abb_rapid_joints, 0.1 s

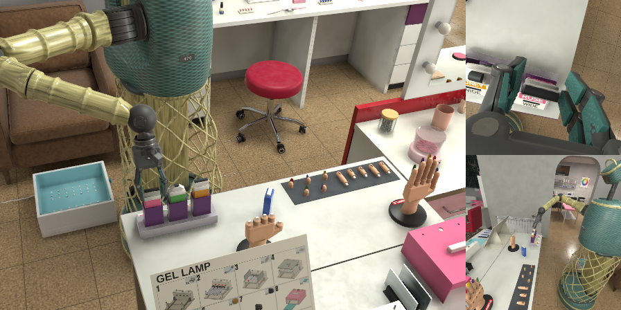R joints 113 67 57 124 70 67 71, 676 -344 181, 36 -6 -93, -17 -98 0, 57. Torso joints 759. Camera 1765 -725 1258, -66 40 -63, 49 87 5
MoveAbsJ [112.6,66.7,57.2,123.9,70.1,67.1,71.4], vmax, fine, tool0;
g_MoveTo 57.1;
Set_torso [758.8];

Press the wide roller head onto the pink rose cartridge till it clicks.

MoveAbsJ [113.8,67.3,59.7,124.2,72.6,69.7,70.0], vmax, fine, tool0;
Set_torso [759.7];
